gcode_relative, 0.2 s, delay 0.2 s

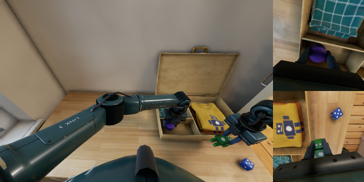R 344 -405 845, 0 0 -100, -96 -26 0, 25. L 431 -165 789, 1 1 -100, 4 -100 -1, 52. Base. Head 4 42. Camera 113 6 1323, 74 5 -67, 7 -100 0

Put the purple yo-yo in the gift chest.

T1 G91 G1 X0.0 Y0.0 Z0.0 A0.0 B0.0 C0.0 S20.3
T2 G91 G1 X-0.2 Y0.0 Z-9.3 A0.0 B0.0 C0.0 S47.5
